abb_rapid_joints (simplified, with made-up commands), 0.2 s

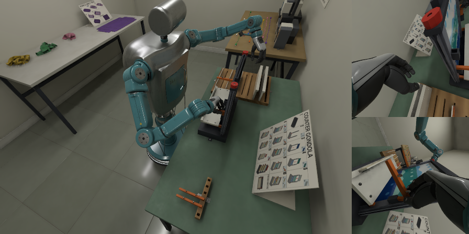R joints 43 33 -32 119 78 -64 -56, 468 -50 969, 45 38 -81, -20 92 32, 5, tips 15 36 124, 23 56 126, 7 56 125. L joints 54 72 -19 102 88 -82 -9, 493 402 1054, 1 0 -100, -87 50 -1, 26, tips 15 -26 124, 23 -68 126, 6 -68 125. Torso joints 269. Base. Camera 639 -672 1600, -41 53 -74, 82 56 -5
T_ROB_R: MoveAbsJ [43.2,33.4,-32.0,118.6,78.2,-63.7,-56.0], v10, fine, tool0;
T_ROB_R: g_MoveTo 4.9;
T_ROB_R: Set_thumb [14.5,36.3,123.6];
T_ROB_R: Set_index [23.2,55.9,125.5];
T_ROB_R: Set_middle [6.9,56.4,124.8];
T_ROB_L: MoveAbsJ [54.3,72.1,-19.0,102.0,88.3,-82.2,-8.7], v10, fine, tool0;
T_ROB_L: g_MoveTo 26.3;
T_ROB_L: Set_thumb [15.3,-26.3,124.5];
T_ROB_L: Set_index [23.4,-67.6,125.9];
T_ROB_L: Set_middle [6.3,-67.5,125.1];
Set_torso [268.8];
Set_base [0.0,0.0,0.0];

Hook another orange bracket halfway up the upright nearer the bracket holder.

T_ROB_R: MoveAbsJ [50.0,31.3,-37.3,119.0,71.6,-70.5,-48.7], v150, fine, tool0;
T_ROB_R: g_MoveTo 0.0;
T_ROB_R: Set_thumb [15.3,51.6,118.2];
T_ROB_R: Set_index [21.7,47.6,122.5];
T_ROB_R: Set_middle [6.2,49.3,121.5];
T_ROB_L: g_MoveTo 26.1;
T_ROB_L: Set_thumb [15.4,-25.9,124.5];
T_ROB_L: Set_index [23.4,-67.9,125.9];
T_ROB_L: Set_middle [6.3,-66.9,125.0];
